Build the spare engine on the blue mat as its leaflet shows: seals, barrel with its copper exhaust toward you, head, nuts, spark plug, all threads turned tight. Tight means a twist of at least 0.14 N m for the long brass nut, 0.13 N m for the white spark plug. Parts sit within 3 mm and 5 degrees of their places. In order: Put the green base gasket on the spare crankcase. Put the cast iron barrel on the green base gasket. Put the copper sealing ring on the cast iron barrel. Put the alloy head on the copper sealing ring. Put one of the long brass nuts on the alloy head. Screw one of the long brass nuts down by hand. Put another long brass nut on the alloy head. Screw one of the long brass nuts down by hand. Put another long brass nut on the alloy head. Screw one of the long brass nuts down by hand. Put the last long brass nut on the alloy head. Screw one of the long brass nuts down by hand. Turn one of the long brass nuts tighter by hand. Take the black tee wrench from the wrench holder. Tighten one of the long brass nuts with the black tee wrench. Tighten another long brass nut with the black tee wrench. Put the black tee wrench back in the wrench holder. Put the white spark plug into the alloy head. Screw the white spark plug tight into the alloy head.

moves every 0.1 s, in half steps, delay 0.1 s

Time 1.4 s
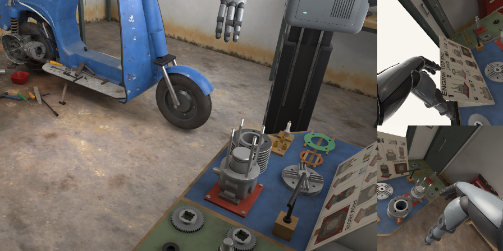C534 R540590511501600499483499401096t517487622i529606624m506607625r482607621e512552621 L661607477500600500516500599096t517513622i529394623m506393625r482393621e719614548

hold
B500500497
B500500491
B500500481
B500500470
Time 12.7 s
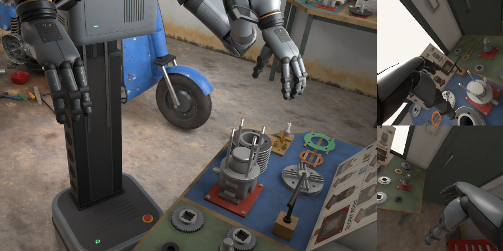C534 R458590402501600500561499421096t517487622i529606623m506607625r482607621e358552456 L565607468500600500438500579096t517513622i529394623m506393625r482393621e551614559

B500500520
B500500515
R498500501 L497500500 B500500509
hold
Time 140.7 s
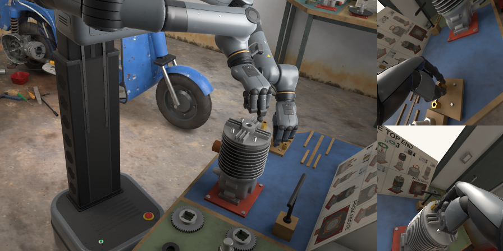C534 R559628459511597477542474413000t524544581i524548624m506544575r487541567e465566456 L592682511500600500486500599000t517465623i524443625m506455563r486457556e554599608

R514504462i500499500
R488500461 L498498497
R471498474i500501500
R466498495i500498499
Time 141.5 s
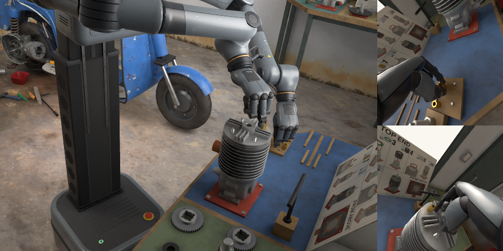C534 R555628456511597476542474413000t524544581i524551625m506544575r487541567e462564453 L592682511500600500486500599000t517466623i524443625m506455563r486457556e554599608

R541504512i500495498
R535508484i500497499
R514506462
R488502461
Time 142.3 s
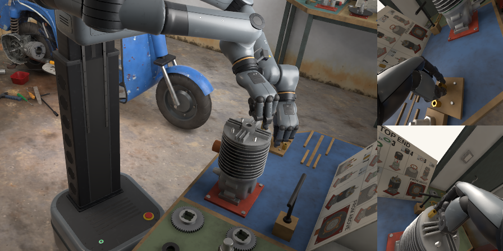C534 R557629453511597477542474413000t524544581i524551625m506544575r487541567e461565452 L592682511500600500486500599000t517466623i524443625m506455563r486457556e554599608

hold
Ri500495498
hold
Ri500497499
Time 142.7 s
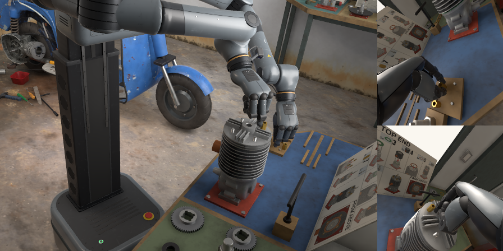C534 R556628454511597477542474413000t524544581i523545623m506544575r487541567e461565451 L592682511500600500486500599000t517466623i524443625m506455563r486457556e554599608

hold
R501500502
hold
R503500500
Ri500499500
Ri500501500
hold
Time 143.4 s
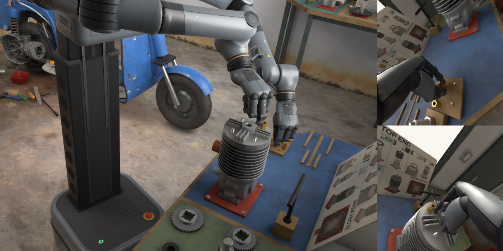C534 R556629455511597477542474413000t523543581i523546623m506544575r487541567e461565452 L592682511500600500486500599000t517466623i524443625m506455563r486457556e554599608

R503496510
R504492529 L502500499
R517494532i500501501
R536500521i500502501
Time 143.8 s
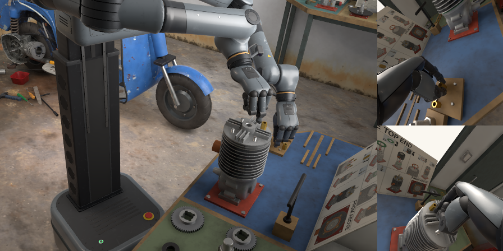C534 R557628459511597477542474413000t523543581i523547624m506544575r487541567e463565454 L592682511500600500486500599000t517466623i524443625m506455563r486457556e554599608

R538506494i500501500
R523506468
R500504460500498497500i500499500 L499500498
R480500467i500498500
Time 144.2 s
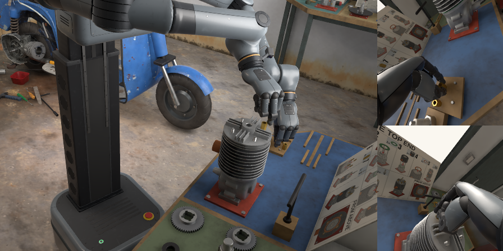C534 R563629455511597477543474413000t524544581i524548624m506544575r487541567e465566456 L592682511500600500486500599000t517466623i524443625m506455563r486457556e554599608

R470498487i500499500
R470498510
R476492525 L501492502
R485480536i500495498 L501480502
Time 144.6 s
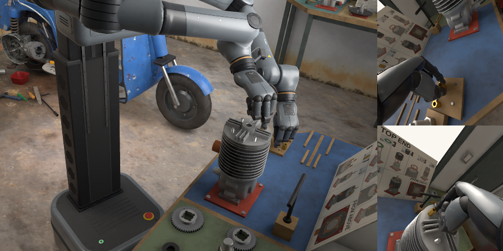C534 R557628454512596476542474413000t524544581i524552625m506544575r487541567e461565452 L592682511500600500486500599000t517466623i524443625m506455563r486457556e554599608

R495470536 L500458503500498500500
R501466524i500495498 L501432504500494500500e508454517
R502466509 L501414504498492501500
R496460498501498502500 L503404500500490500500
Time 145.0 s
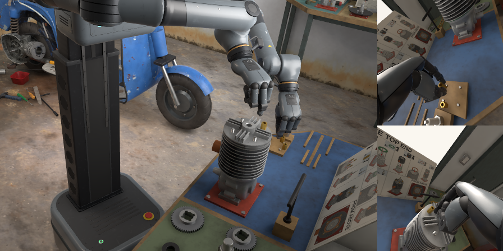C534 R556621459512596476543474413000t524544581i523545623m506544575r487541567e461561452 L593668511500600499482501598000t517466623i524443625m506455563r486457556e555590612

R478462491504498502500 L494402492501490502500
R462470489504498502500 L487398482500488500500
R442480486e450488463 L476406471500488500500
R422482483501496502500 L465418456501488502500
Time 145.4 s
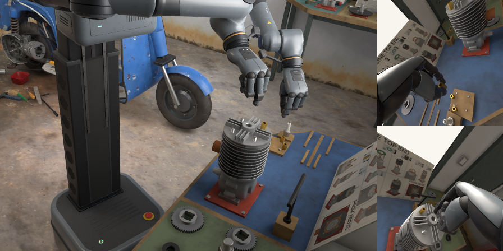C534 R548615457511597479544476414000t524544581i523545623m506544575r487541567e454557447 L590647508500600499474501597000t517466623i524443625m506455563r486457556e555579614

R410482480504496502500 L452434443501488502500
R404482479505496504500 L443448430500488500500
R403482478505496504500 L439456426500488500500
R403482478505496504500 L439460426500490500500
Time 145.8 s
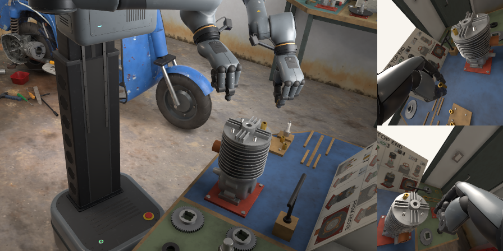C534 R528611453511598482548479415000t524544581i523545623m506544575r487541567e434553437 L578634493499600500465500594000t517466623i524443625m506455563r486457556e559584606

R404482479504496505500 L439464428502490499500
R403482480504496505500 L438462427499490498500
R406484478505496504500 L438462427499490498500
R409484478504496502500 L438462427500490500500
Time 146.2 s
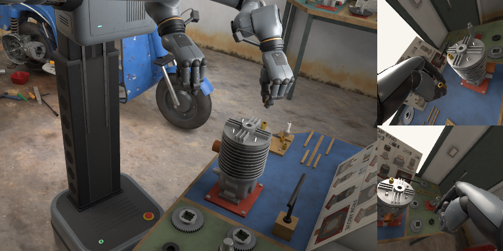C534 R507607448509599486551483416000t524544581i523545623m506544575r487541567e411549434 L564626477500600500457500590000t517466623i524443625m506455563r486457556e562592589

R420486483502496503500 L438464427500490500500
R433488488502496503500 L438462427500490500500e501502402
R453490490502498503500 L443466430500490500500
R470494493 L448472437499490498500
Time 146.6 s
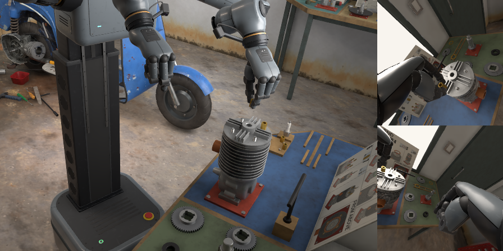C534 R492605445509599488553485417000t524544581i523545623m506544575r487541567e392547437 L551618461499600500450500587000t517466623i524443625m506455563r486457556e562594568

R485498496 L454486445499490498500
R496498498 L465504456500492500500
L476524471500492500500t502489497
L486536485500492500500
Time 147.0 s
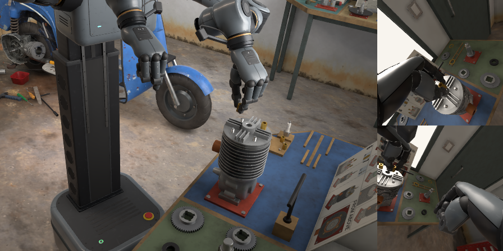C534 R490604444508599488553486417000t524544581i523545623m506544575r487541567e390547438 L543619451500600500444500583000t517466623i524443625m506455563r486457556e559595555

L494536495
L499528498497498500500
R498500501 L500518500
L498508501500498500500
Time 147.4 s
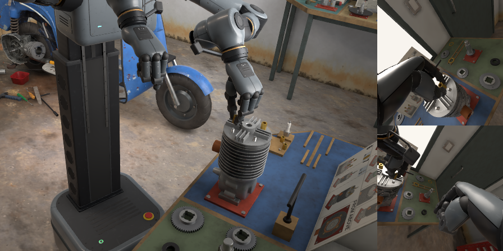C534 R490604445508599488553486417000t524544581i523545623m506544575r487541567e390547438 L542625450500600499442501582000t516466623i524443625m506455563r486457556e557598555

hold
hold
hold
hold
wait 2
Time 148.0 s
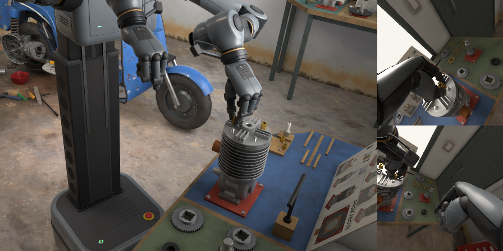C534 R490604445508599488553486417000t524544581i523545623m506544575r487541567e390547438 L542625450500600500442500581000t516466623i524443625m506455563r486457556e557598554

R499500498
hold
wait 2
L500502500499500498500
L497506500496500495500
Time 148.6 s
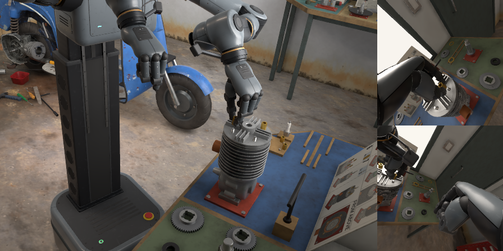C534 R490604444508599488553486417000t524544581i523545623m506544575r487541567e389547438 L542625450500600499442501581000t516466623i524443625m506455563r486457556e557598555

L494508499495500494500
L496510501496500495500
L498510501
L500510500
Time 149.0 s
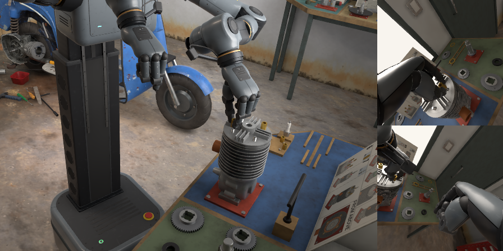C534 R489604444508599488553486417000t524544581i523545623m506544575r487541567e389547438 L541627450504600497442505581000t516466623i524443625m506455563r486457556e557599555

L500510500
L500508500
L500506500
L500506500
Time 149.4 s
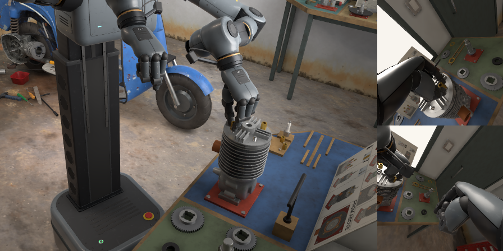C534 R490604444508599488553486417000t524544581i523545623m506544575r487541567e389547438 L541629450504600497442505581000t516466623i524443625m506455563r486457556e557600555

L500506500
hold
L498504501
R500500500
L500500500t504488497i499510497
R500500500
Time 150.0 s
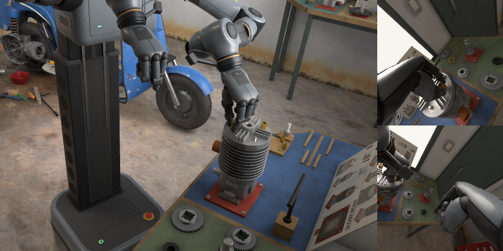C534 R490604444508599488553486417000t524544581i523545623m506544575r487541567e389547438 L541630450504600497442505581000t516466623i524443625m506455563r486457556e557601556

hold
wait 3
L500502500500502500500
L499502498502534499500
L499502498504576499500
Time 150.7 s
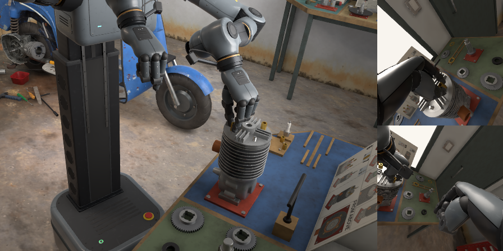C534 R489604444508599488553486417000t524544581i523545623m506544575r487541567e389547438 L541630450504600497445505583000t516465624i524443625m506455563r486457556e558600557

L500502500504596499500
L499502498503600498500
L499504498503602498500
L499504498504602499500
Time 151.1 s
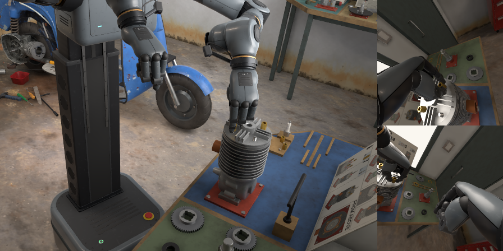C534 R490604445508599488553486417000t524544581i523545623m506544575r487541567e389547438 L541630450504600498514502599000t517465624i524442625m506455563r486457556e561592562

L499502498504600499500
L499502498503598498500
L497500500502568499500
L497496500502528499500
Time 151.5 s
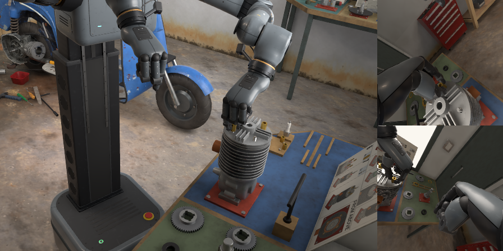C534 R490604444508599488553486417000t524544581i523545623m506544575r487541567e389547438 L541630449504600497575499566000t517466624i524443625m506455563r486457556e560589552

hold
L498496501
L498496501500500500500
hold
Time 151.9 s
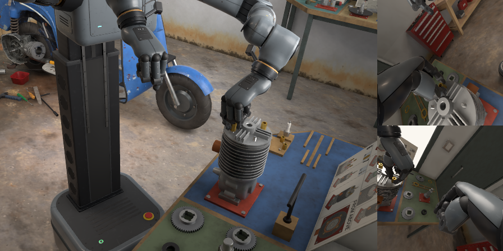C534 R490604444508599488553486417000t524544581i523545623m506544575r487541567e389547438 L541629449504600497579499561001t517466624i524443625m506455563r486457556e559588551

Lt502490497i499509497
Lt501496499i500504499
Lt500501500i500499500
Lt500501500
Lt500501500i500498500
Lt500502500i500498500
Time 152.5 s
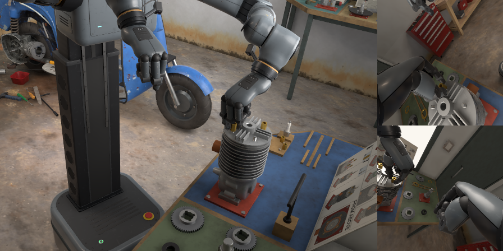C534 R490604444508599488553486417000t524544581i523545623m506544575r487541567e389547438 L541629449504600497579499561003t516468624i525441626m506455563r486457556e559588551

Lt501504500i501495500m500500501
Lt501505499m500501505r500501505
Lm500500506
Lt500505500m500500506r500501505
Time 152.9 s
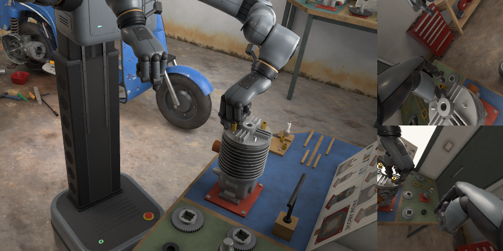C534 R489604444508599488553486417000t524544581i523545623m506544575r487541567e389547438 L541629449504600497579499561007t517470623i525437626m506456566r487458559e559588551

Lt500504500i500500499m500500506r500501505
L501494502m500501505r500501505
L501488502t500504501m500501504r500501504
L501480502t500501501
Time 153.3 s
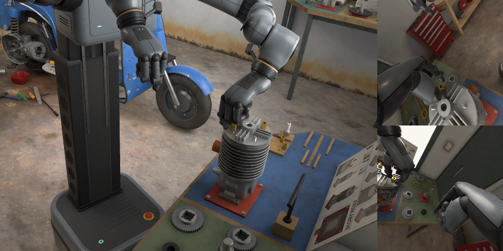C534 R489604444508599488553486417000t524544581i523545623m506544575r487541567e389547438 L541628449504600497579498561010t517473623i525437625m506456573r487459565e560588551

L500474500t500498500m500500501
R508504501 L499458498500490500500t500497500
R522510503499502498500 L500440500500480500500
R548522507496504498500 L505442506500476500500
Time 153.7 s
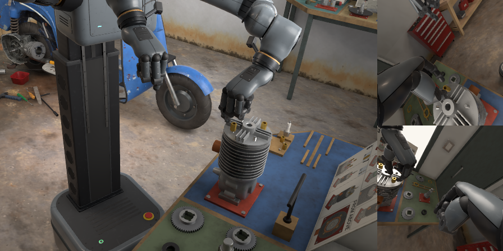C534 R491605444508599488553485416000t524544581i523545623m506544575r487541567e393548437 L541621449505600497576498565009t517472623i525436625m506456575r487460566e561584552

R573532510496506498500 L512458513501476502500
R591542512495508496500 L526482525501476502500
R602548513492508496500 L539502536500474500500
R601548514492508496500 L554518552498468501500
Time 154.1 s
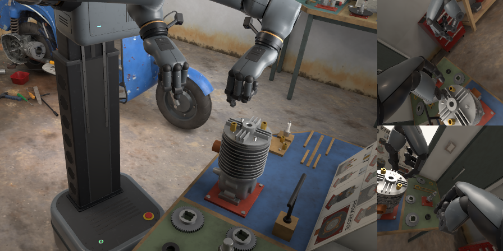C534 R507613446509598484549481415000t524544581i523545623m506544575r487541567e417553434 L545613453505600498562498578008t517471624i525436625m506456575r487460566e563582560

R594544515494508495500 L565528566500462503500i500499500
R580536513494506495500 L570532577500458503500e508494601
R562528509495504496500 L573532578500456500500
R542520506498504497500 L573534578501456502500
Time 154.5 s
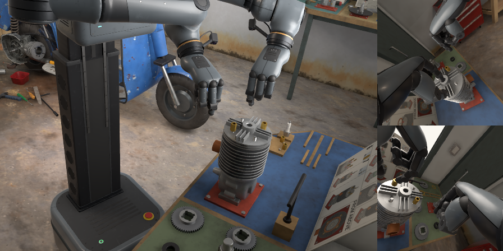C534 R527621449510597478544476413000t524544581i523545623m506544575r487541567e437560437 L560619469504600499537500593009t517471624i525436625m506456575r487460566e565582581

R524512502498502497500 L572534576501458502500t500501500
R512506499 L574534575500458500500
L575534576500456500500
L574540575501454502500
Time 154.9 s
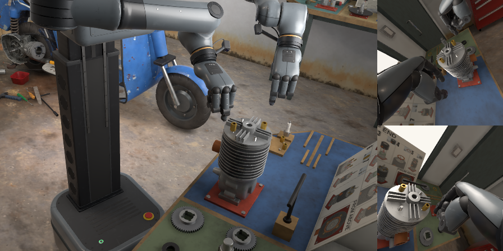C534 R532624449511597477542474413000t524544581i523545623m506544575r487541567e441561438 L576627485503600500504500600010t517472624i525435625m506456575r487460566e562578600

L572550573500452503500
L566564568498450501500
L557574560500448500500
L546588548500448500500
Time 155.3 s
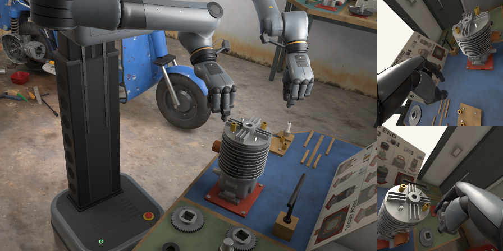C534 R532624449511597477542474413000t524544581i523545623m506544575r487541567e440561438 L591639501501600500468500595010t517472624i525435625m506456575r487460566e558576610

L538594537500448500500
L524594525500454500500
L512588513500460500500e491566492
L506578505500468500500e490562487
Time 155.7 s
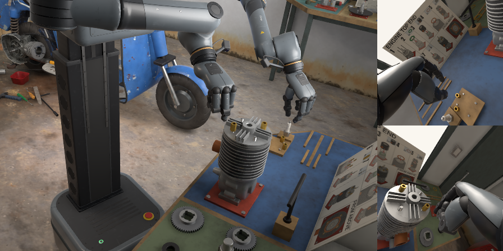C534 R532624449511597477542474413000t524544581i523545623m506544575r487541567e440561438 L598659509500600500436500577010t517472624i525435625m506456575r487460566e556588610

L503564500499474498500e490556487
L499544498500482497500
L497526500502490499500
L499512498500496500500
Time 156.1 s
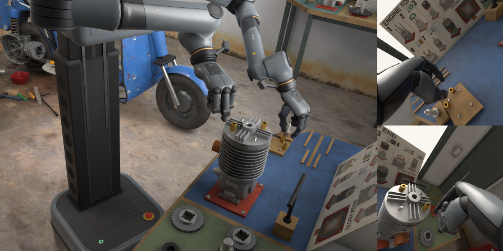C534 R532624449511597477542474413000t524544581i523545623m506544575r487541567e440561438 L599671509500600500423500564010t517472624i525435625m506456575r487460566e554597608

hold
hold
R512510519 L499512498
R526520535 L499526498
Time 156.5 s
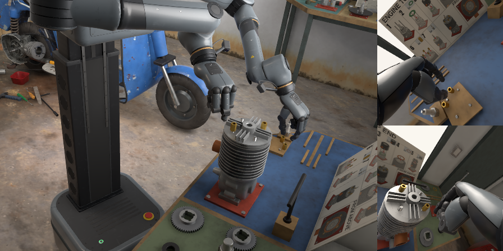C534 R532624449511597477542474413000t524544581i523545623m506544575r487541567e442562439 L599672509500600500423500564010t517472624i525435625m506456575r487460566e554599607

R540520527 L499540498500502500500
R545514506 L499546498t500499500i500501500
R531508482 L497538500t501496499i500503499m500500499
R512504463 L497522500t500499500i500501500m500499500
